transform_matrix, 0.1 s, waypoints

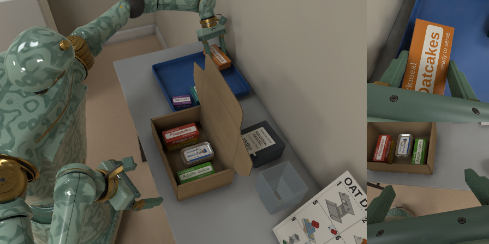R 445 -161 244, 49 50 -72, 72 -70 0, 110. L 569 565 60, 35 -46 -81, -79 -61 0, 59. Base. Camera 604 -543 1005, -10 61 -79, 99 16 0
right matrix: 0.500 0.715 0.488 0.445 0.513 -0.699 0.498 -0.161 0.697 0.002 -0.717 0.244; gripper: 0.110
left matrix: 0.501 -0.789 0.355 0.569 -0.640 -0.614 -0.461 0.565 0.582 0.004 -0.813 0.060; gripper: 0.059
base: 0.000 0.000 0.000

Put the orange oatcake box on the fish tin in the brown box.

right matrix: 0.500 0.715 0.488 0.445 0.513 -0.699 0.498 -0.161 0.698 0.001 -0.716 0.244
left matrix: 0.494 -0.798 0.346 0.566 -0.647 -0.603 -0.466 0.563 0.580 0.006 -0.815 0.085; gripper: 0.056
